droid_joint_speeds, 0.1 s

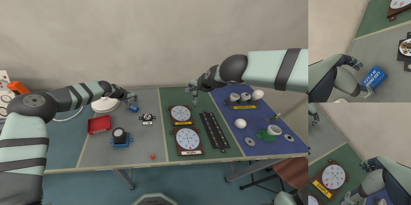R joints 155 29 31 115 41 -6 -15, 516 -204 1072, 0 0 -100, 100 0 0, 81, tips 13 -10 103, 18 89 104, 3 90 105, -11 90 102. L joints 106 20 51 72 27 -9 -61, 646 98 903, 1 0 -100, -83 56 0, 54, tips 13 -6 105, 20 -73 105, 5 -73 105, -9 -34 56. Torso joints 720. Base. Camera 135 -6 1453, 68 -5 -73, -7 -100 0

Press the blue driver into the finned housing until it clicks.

[0.00, 0.00, 0.00, 0.00, 0.00, 0.00, 0.00, 0.00, 0.000, 0.000, 0.000, 0.000, 0.000, 0.000, 0.000, 0.000, 0.000, 0.000, 0.000, 0.000, -0.09, -0.01, -0.02, -0.02, -0.07, 0.05, -0.02, 0.39, -0.002, -0.022, 0.001, 0.000, 0.021, 0.000, 0.000, 0.021, 0.000, 0.000, 0.000, 0.000, 0.000, 0.000, 0.000, 0.00]
